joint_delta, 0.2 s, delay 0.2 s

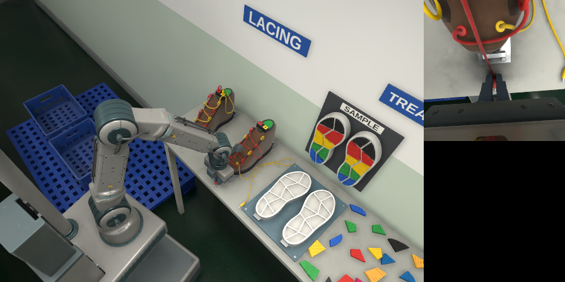R joints 21 12 -13 122 4 46 -23, 393 -210 13, 0 0 -100, -22 -98 0, 7. Torso joints 357. Camera -97 -545 1034, 49 36 -79, 59 -80 0

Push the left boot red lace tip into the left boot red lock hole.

R497449493468497599529494
